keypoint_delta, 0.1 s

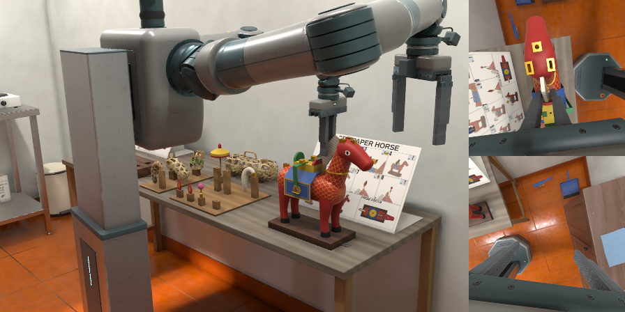R 387 254 1086, 0 100 0, 31 0 -95, 128. L 274 413 1551, -2 100 1, -74 -1 -67, 20. Base. Camera 1427, -1 26 97, 100 4 0

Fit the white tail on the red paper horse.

R500500500500500500500500500 L500491501
